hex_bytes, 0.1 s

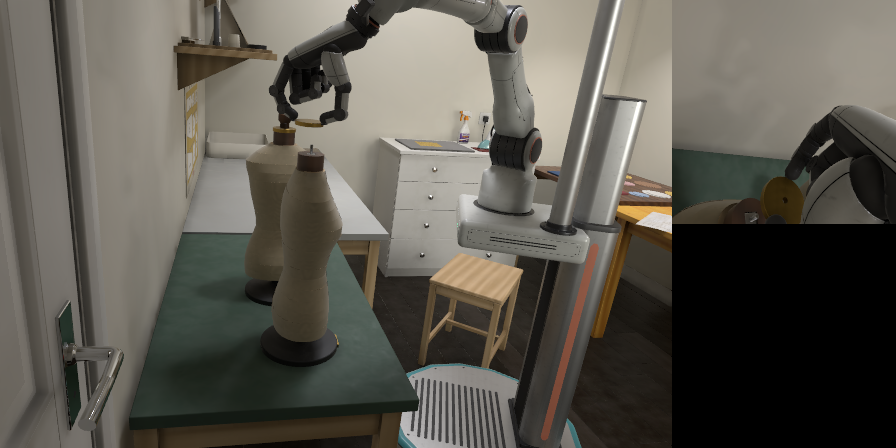R -42 124 965, -1 100 1, -94 -1 35, 28, tips 24 33 157, 23 100 159, 9 64 90, -14 61 80, -31 59 73. Base. Camera 608, 3 32 95, 100 -8 0

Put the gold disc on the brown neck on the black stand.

80B7F281E800800800E85800800800800800800800800800800800800800800800800800800
